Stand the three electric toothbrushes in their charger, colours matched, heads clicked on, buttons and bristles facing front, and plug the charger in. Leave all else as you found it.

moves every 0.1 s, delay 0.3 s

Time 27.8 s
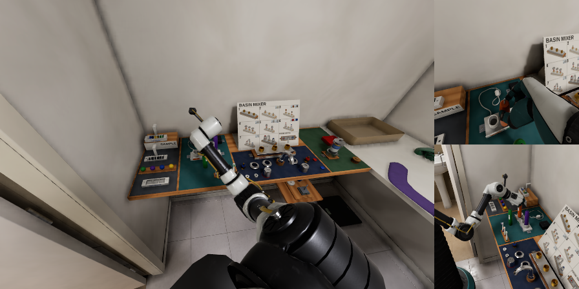C540 R479616407451582529551501586009t515530624i515563625m507545563r490543556l478542551e527620314 E456539

R488496502500513500500
R492497501500509500500
R496497499
hold
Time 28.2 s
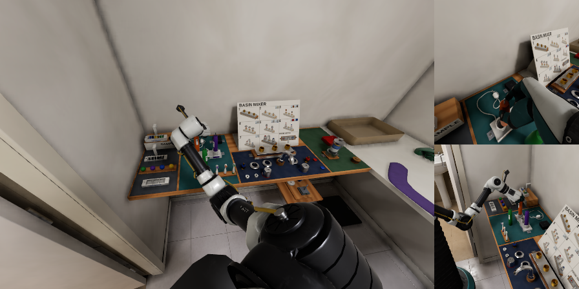C540 R472616409461582541573500569009t515530624i515563625m507545563r490543556l478542551e507618312 E456539

hold
hold
R500500498500503500500
R499502498500506500500
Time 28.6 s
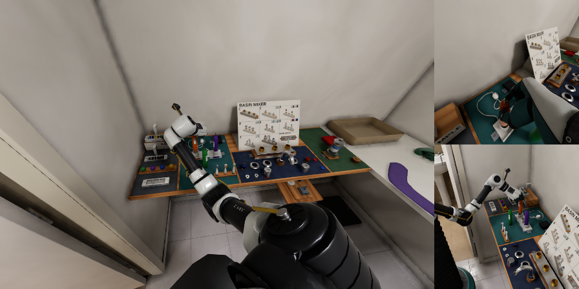C540 R470615410464582544578500562009t515530624i515563625m507545563r490543556l478542551e503616312 E456539

R498504498500507499500
R498506498500506499500
R499510499
R500514499500501500500
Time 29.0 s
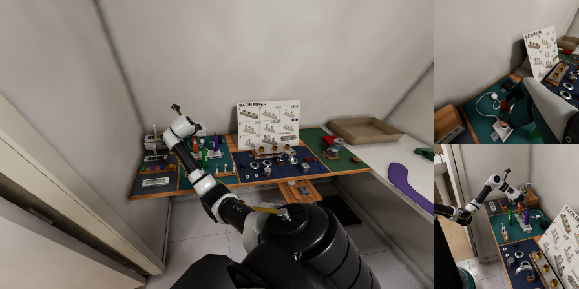C540 R470616410466582546581501559009t515530624i515563625m507545563r490543556l478542551e501616311 E456539

R501514498
R500511498
R500505498
hold
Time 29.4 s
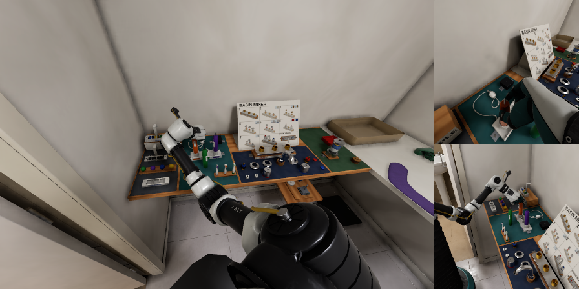C540 R470622410470583547584500554009t515530624i515563625m507545563r490543556l478542551e500616310 E456539

R500497499
hold
R500498499t502514496i502486496
Rt501505499i501495499
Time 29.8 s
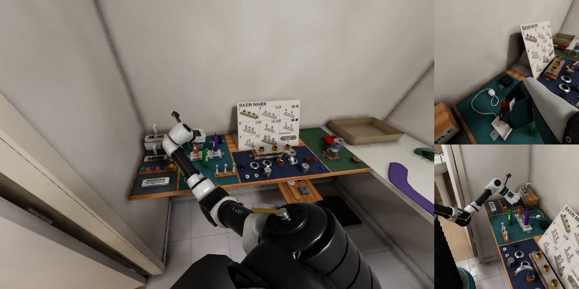C540 R470625410470583547584500554009t515530624i515563625m507545563r490543556l478542551e501617309 E456539

Rt500499500i500501500
Rt500497500i500503500
Rt500497500i500503500
hold
R500498498m500500501r500499501l500500501
Rt500498500i500501500m500499505r500498504l501498503
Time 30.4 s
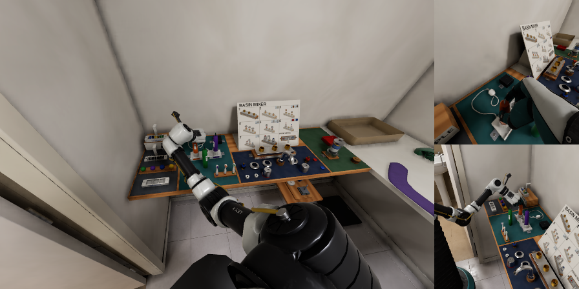C540 R470625410470583547584500554012t514528624i515566625m507545563r490543556l478542551e501617309 E456539

R500497498t501497500i500503500m500498507r500499503l500499503
R502492495m499498508r500498506l501498505
R506485490t501494500i500506500m499500506r500499504l500499503
R512478481500499500500t500494500i500505500r500500504
R519475473500497500500r500500502l500500502
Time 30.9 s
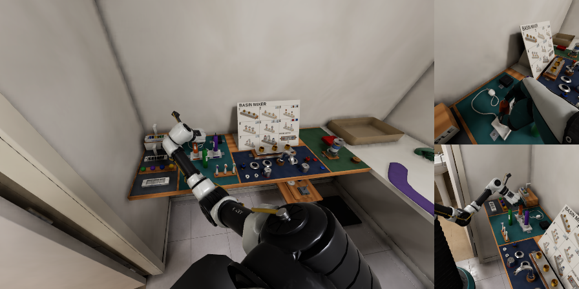C540 R470625410470583547584500554017t515524624i515569625m507543569r490542559l478540554e501617309 E456539

R526483466500494500500m500500501r500500502
R531493462500492501500r500500502
R532498461500492501500m500500501r500500502l500500502
R529499465501492500500
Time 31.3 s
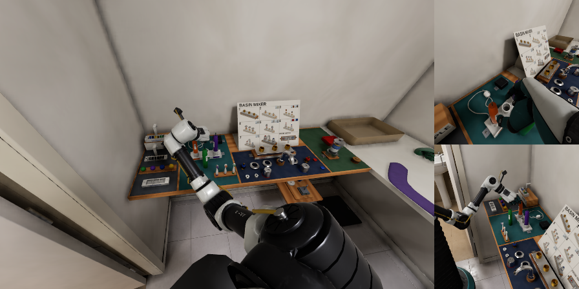C540 R476616401468583546582500557025t515519624i515574625m506544573r490541564l478539557e505620307 E456539

R522499472500494500500r500499501l501500501
R514499481500496500500
R506499490
hold
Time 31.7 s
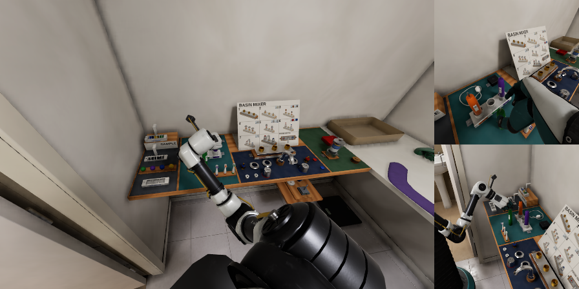C540 R489616386462582543575500567026t515518624i515575625m506543574r490541566l478539559e523629301 E456539

hold
hold
hold
R500498499
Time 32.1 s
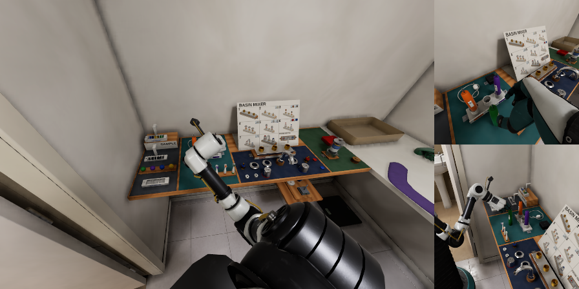C540 R491616382460582542573500568026t515518624i515575625m506543574r490540566l479539559e530630298 E456539

R500498500
R500498500
hold
hold
R497503501
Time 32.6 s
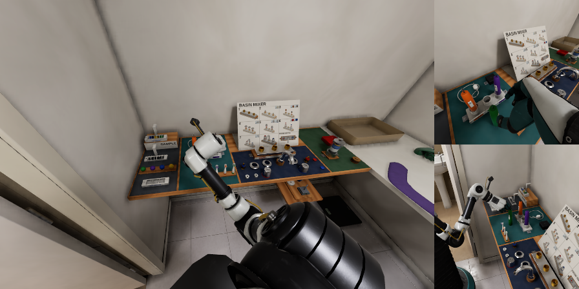C540 R491616382461582542573500568026t515518624i515575625m506543574r490540566l479539559e531630299 E456539

R495509504
R492515506t500505500i500495499m500500499r500500499
R490518508500499500500t500503501i500498500m501500500r499500500
R490517508t500507499i500493499m500500499r500500499
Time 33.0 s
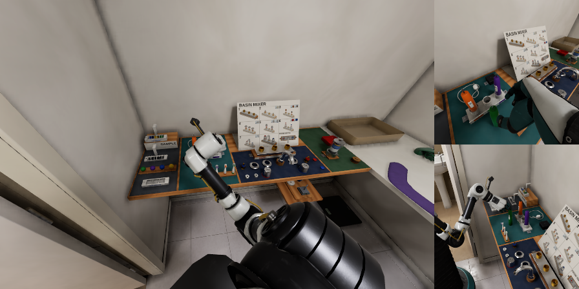C540 R491616383461582542573500568026t515518624i515575625m506543574r490540566l479539559e530630299 E456539

R491515507t500503500i500497500m500500501r500500501
R493511505t500504500i500496500
R495508504
Rt500503500i500497500
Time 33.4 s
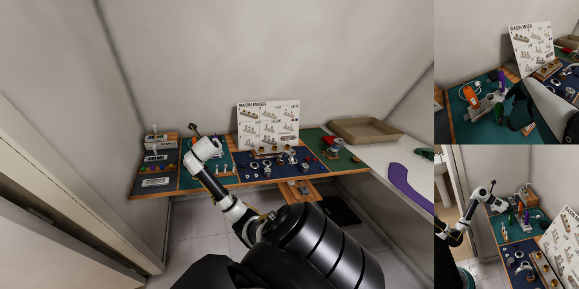C540 R488624387460582541573501569021t515522624i515572625m507543574r490540566l479539559e528631296 E456539

Rt500504500i500497500
Ri500497500
Rt500503500i500497500
Rt500504500i500497500
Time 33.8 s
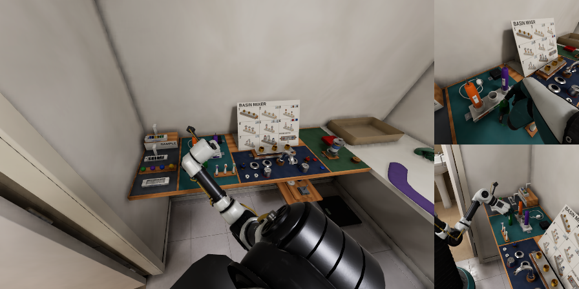C540 R485628389460582541573501569015t515526624i516568625m506543574r490540567l479539559e527631296 E456539

Rt500499500i500496500
R500497499t500504499i500496499m500500499r500500499
R500491499t501511497i501489497m500500497r500500497l500500498
R499484500500501499500t502520494i503484494
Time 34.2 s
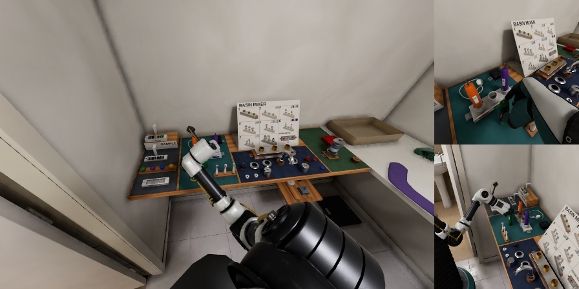C540 R486628389460582541573501569010t515529624i516565625m506543574r490540567l479539559e527631296 E456539

R498479505500505499500i502483494m500500497r500500497l501500497
R498479510500510500500t502520494i503482494m500500497r500500497
R498484516500514500500i502482494m500500497r500500497l501500498
R497491519500517500500m500500497r500500497l500500498
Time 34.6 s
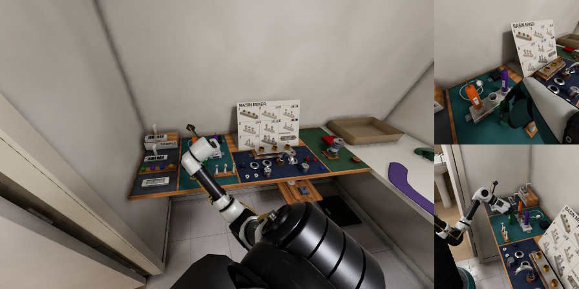C540 R486625389461582541573500568008t515530624i516563625m506543572r490540564l479540558e525631297 E456539

R497493520501518500500m500500497r500500497l500500498
R498493520501518500500
R498493520500517500500m500500497r500501497l500501498
R498492520500517500500
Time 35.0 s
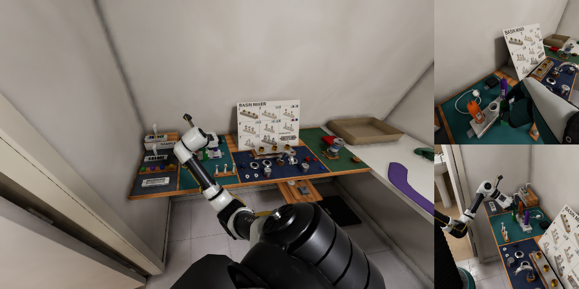C540 R485619396470582548585500553007t515531624i515564625m506544569r490540561l479540555e514626304 E456539

R498493518500517500500m500500497l500501498
R497493516501515500500
R498494511501510500500m500501498r499501499
R499495507500507500500l500501499
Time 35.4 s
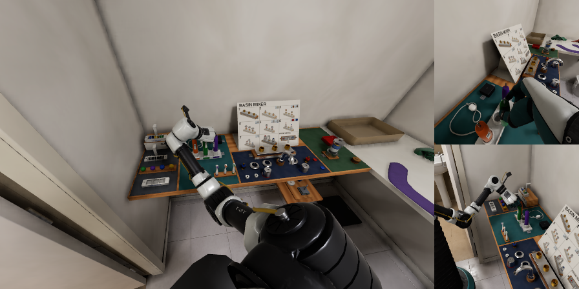C540 R485617406484582554596500528007t515531624i515564625m506544565r491540558l479540553e504617311 E456539

hold
Rr500502499
hold
hold
